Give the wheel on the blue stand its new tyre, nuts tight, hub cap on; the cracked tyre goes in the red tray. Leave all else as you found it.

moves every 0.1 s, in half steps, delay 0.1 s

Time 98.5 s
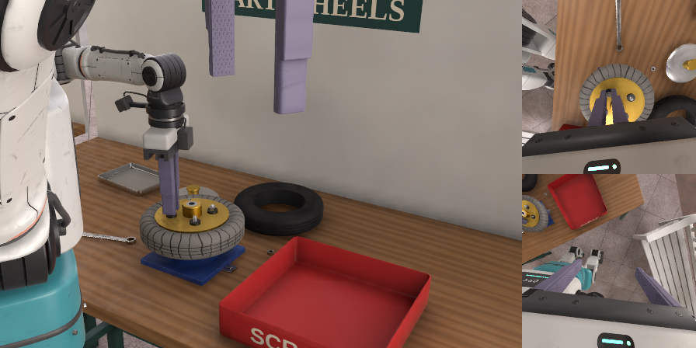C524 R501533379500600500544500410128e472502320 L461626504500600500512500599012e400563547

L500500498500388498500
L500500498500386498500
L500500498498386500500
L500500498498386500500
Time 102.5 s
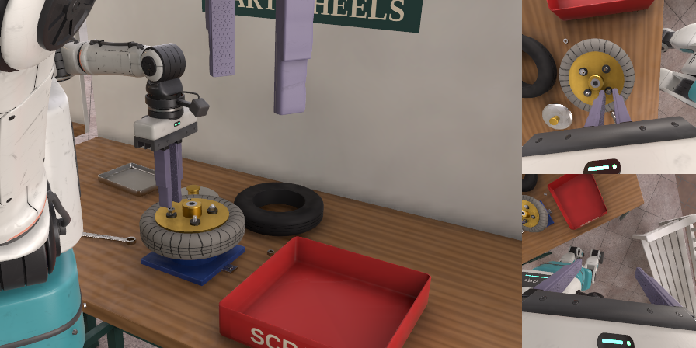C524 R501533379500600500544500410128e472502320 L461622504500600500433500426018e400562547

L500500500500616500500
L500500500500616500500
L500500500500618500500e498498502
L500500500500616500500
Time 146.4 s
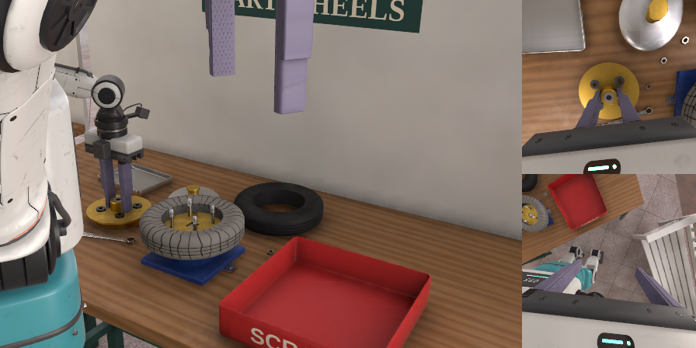C524 R501533379500600500544500410128e472502320 L425647549500600500585500448037e354558537

hold
hold
hold
hold
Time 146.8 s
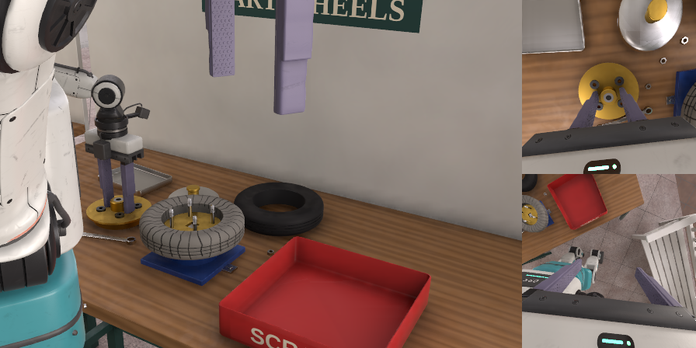C524 R501533379500600500544500410128e472502320 L425647549500600500585500448050e354558537

hold
L498492500
L498480500
L500468500
L504458496500500500514
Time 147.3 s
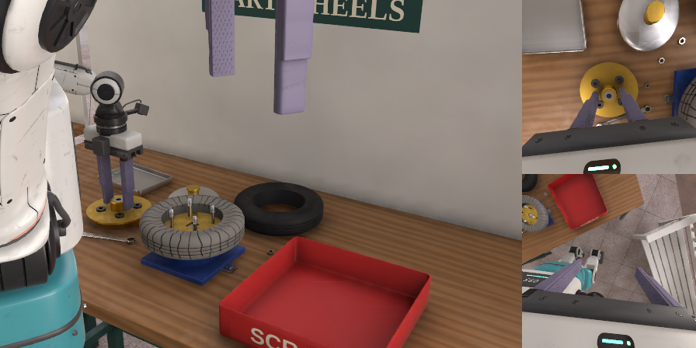C524 R501533379500600500544500410128e472502320 L425643549500600500585500448050e353557536

L521446475
L543438451
L561444431
L571454418
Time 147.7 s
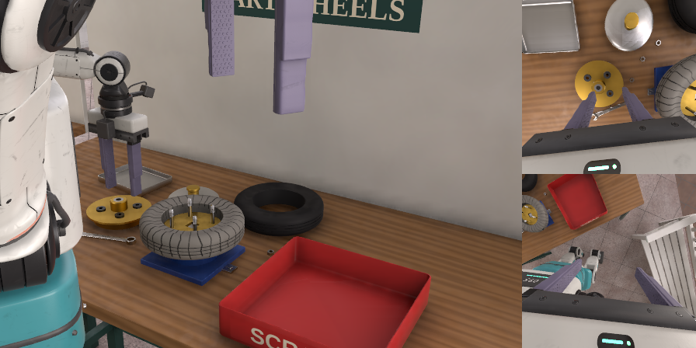C524 R501533379500600500544500410128e472502320 L433630540500600501585500448064e358560539

L577464411e593534536
L577470411e606528530
L566476422e597518521
L551482438
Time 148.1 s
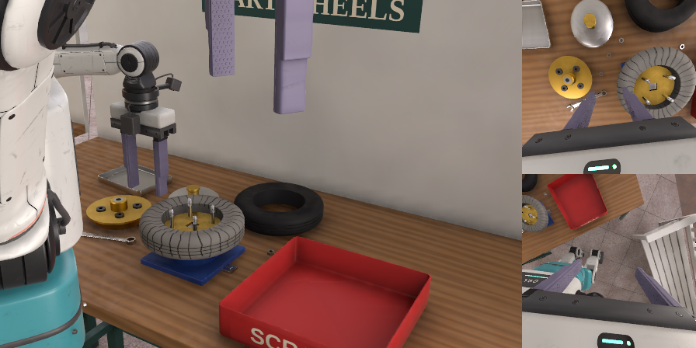C524 R501533379500600500544500410128e472502320 L450623521500600501585501448064e380566546

L530490464
hold
hold
hold
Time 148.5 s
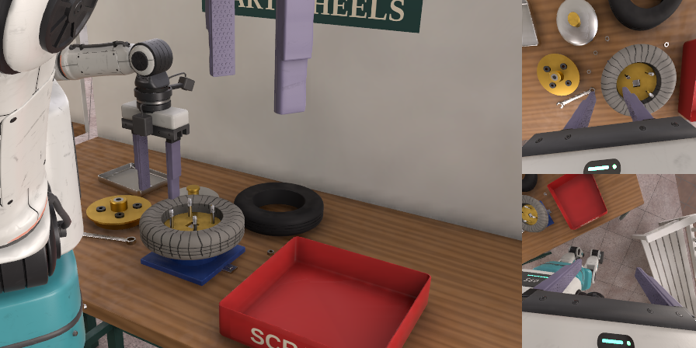C524 R501533379500600500544500410128e472502320 L454622517500600500585500448064e386567547

hold
hold
L500524500
L502548500
L500548500
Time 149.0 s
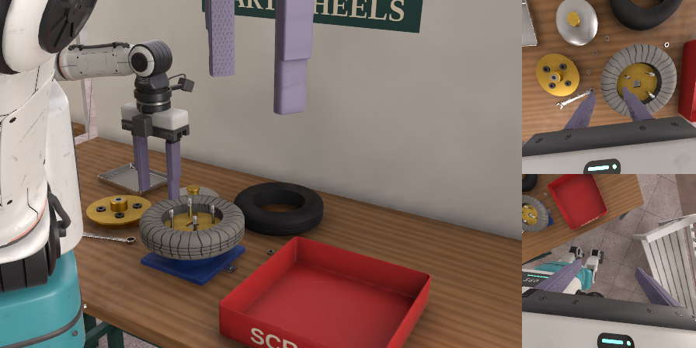C524 R501533379500600500544500410128e472502320 L454626517500600500585500448064e385568547

L500536500
L502526500
L500518500500500500460
L500508500500500500460
